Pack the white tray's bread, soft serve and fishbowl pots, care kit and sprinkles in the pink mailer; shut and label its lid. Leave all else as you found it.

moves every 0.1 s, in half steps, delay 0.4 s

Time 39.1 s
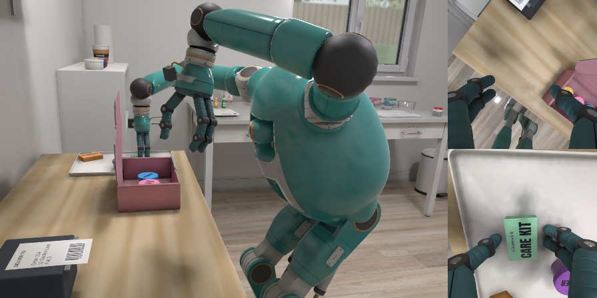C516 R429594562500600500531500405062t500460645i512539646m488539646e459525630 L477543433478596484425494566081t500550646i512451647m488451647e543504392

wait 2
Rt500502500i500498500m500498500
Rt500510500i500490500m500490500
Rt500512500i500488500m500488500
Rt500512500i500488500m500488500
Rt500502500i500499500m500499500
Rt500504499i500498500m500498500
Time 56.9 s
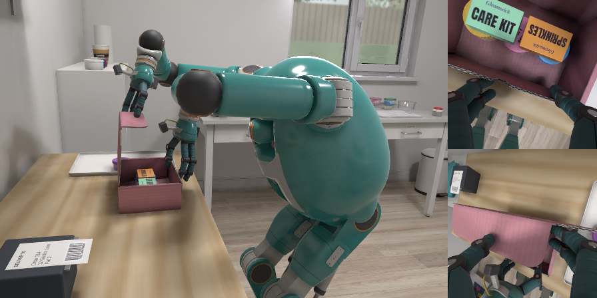C516 R436548502486585450450537578081t500450645i512548647m488549647e444525601 L465584502477597492445494583082t500550646i512450647m488451647e486521433

R494502506541494488500t500493500i500512499 Lt500506500
R493500512549496489500i500509498 Lt500505499i500499500
R495492518550504497500t500498500e498444434 Li500502500m500499500
R497488524548506507500t500501500e505428446
R487490523535488512500t500505500i500502499e510436473 Le500498498
R477498519520466507500t500510501i500497501m500499500e508462495 Lt500499500
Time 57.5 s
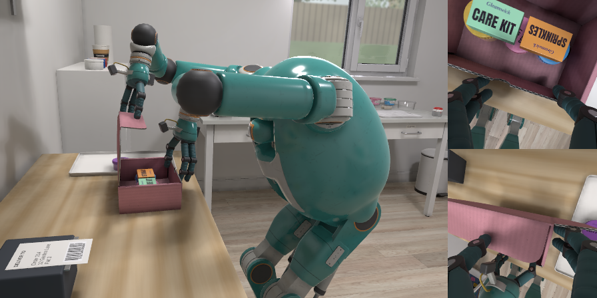C516 R435548504494595470449523583097t500441645i512557647m488554647e442519589 L465583502477597492445494583095t500556646i512443647m488446647e487521433

R471502516510454505500t500514501i500493501m500496500
R471502514506450502500t500516502i500490502m500493500 Lt500498500
R473504512506450502500t500514501 L500498500t500497500
R473506512502452502500t500510501i500495501
R479512513484466499500t500496500i500501500m500506500
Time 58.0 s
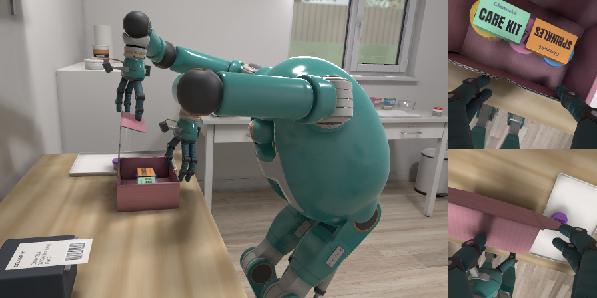C516 R432545509490599497437496577101t500439645i512560646m488554647e444507583 L465583502477597492446494584097t500559645i512445647m488445647e486521433

R485518513466482492500t500493500i500503499 L500500500500498500500t500498500
R491520513462494492500t500493499i500503499 L498496500500484502500
R493518510466498492500 L498492496498468502500t500498501
R498512504480500495500t500499500 L498482494496458502500t500499501
R498506502 L500472492496458504500t500500501
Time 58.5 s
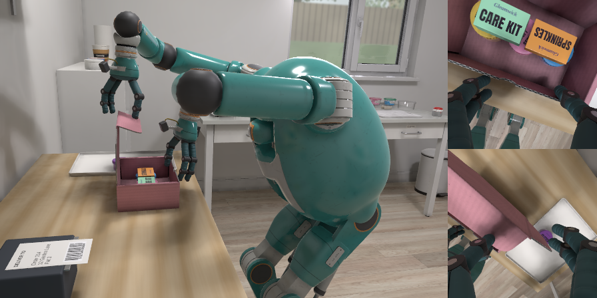C516 R426546511494599485411501546088t500447646i512553647m488551647e444512592 L465583502477597492446494584095t500557645i512445647m488445647e486520433

Rt500503501 L509450487500482502500t500501500
Rt500504501 L519430477502510500500
Rt500505501 L527416456502534502500
Rt500505501 L530412438502552502500
Rt500506501 L527412427504560502500
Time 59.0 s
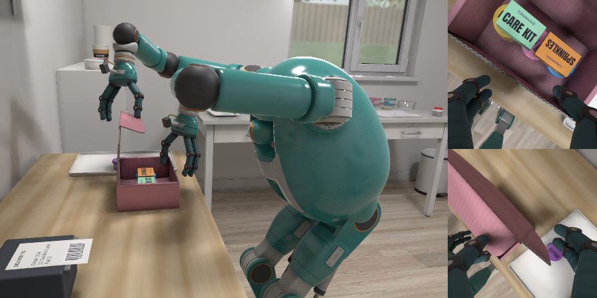C516 R425549512500594466411515542098t500439645i512555647m488555647e445517601 L465578501478596483423494564093t500555646i512445647m488445647e486516436

Rt500506501 L519416425504562500500e592470401
Rt500506501 L493428425504568500500
Rt500506501 L465438426504572502500
L442452426504574502500
Rt500506500 L432460430504574502500
